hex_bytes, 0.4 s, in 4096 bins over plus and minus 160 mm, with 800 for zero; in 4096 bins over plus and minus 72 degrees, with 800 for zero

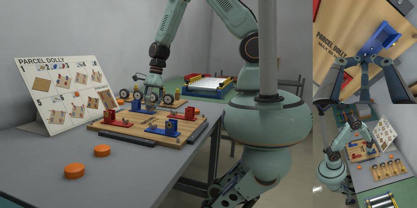R -23 265 1027, -15 97 -20, 28 24 93, 4, tips 0 -10 145, 6 4 144, -11 7 147. Base. Camera 1114, 1 24 97, 100 -2 0

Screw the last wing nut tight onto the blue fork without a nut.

7E880D7FE7BC8BDB06FFF800800800800800800800800800800800800
